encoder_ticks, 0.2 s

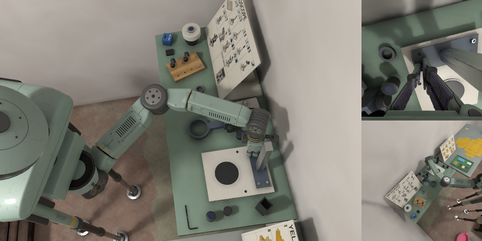R joints -65 101 95 74 74 86 -15, 778 265 50, 3 -8 -100, 11 -99 8, 4. Torso joints 599. Base. Camera 708 -187 1295, -18 39 -90, 97 21 -10
1312,3192,3129,2891,2891,3023,1882,4,599,0,0,2048

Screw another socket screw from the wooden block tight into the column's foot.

1309,3174,3108,2891,2911,3037,2203,2,599,0,0,2048
